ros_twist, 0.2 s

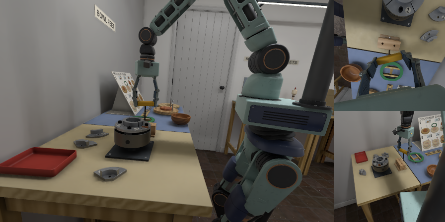R 502 80 142, -1 0 -100, 75 66 0, 79. Base. Camera 201 704 268, 29 -93 -22, -95 -31 8

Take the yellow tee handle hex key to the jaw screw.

twist: {linear: {x: -0.004, y: 0.010, z: 0.216}, angular: {x: 0.00, y: 0.00, z: -0.13}}
gripper: {position: 0.069}
cmd_vel: {linear: {x: 0.000, y: 0.000}, angular: {z: 0.00}}
